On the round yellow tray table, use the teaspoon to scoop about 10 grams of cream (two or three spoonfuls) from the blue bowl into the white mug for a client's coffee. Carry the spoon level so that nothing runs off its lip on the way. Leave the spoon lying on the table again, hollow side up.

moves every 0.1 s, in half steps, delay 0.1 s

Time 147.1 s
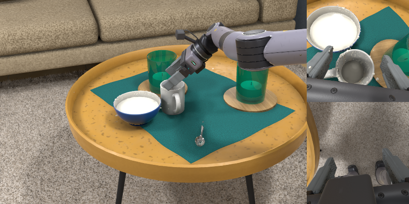C531 R661649561500600501597500524094e732583551 L508657544429569509513500599094e558602470

hold
hold
hold
L500504500
L500510500
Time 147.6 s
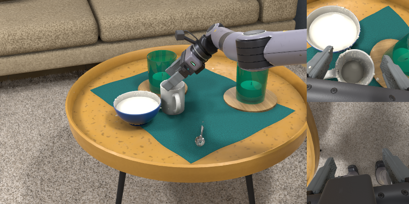C531 R661649561500600501597500524094e732583551 L508657544429569509513500599094e558602470

L500514500
L500512500
L500512500
L500512500e501498501
L500512500e501498501
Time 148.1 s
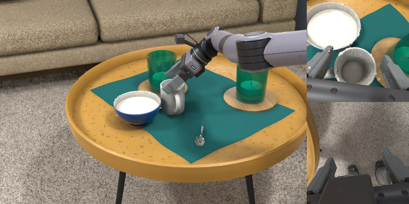C531 R661649561500600501597500524094e732583551 L508660544429569509513500599094e558603470

L500510500e501502501
L500512500e501502501
L500510500
L500506500
L500504500
